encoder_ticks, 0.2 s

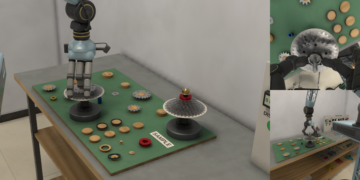R joints -58 34 -16 124 23 25 131, 431 365 149, -1 -1 -100, -29 -96 1, 34, tips 0 -30 158, 30 100 173, 0 27 160, -30 100 174. Torso joints 601. Camera 300 -976 740, 22 88 -42, 97 -24 1
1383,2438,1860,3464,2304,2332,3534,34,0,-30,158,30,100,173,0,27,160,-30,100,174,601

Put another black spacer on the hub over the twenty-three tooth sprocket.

1387,2445,1864,3464,2307,2326,3531,19,0,-27,156,30,100,173,0,23,157,-30,100,174,601
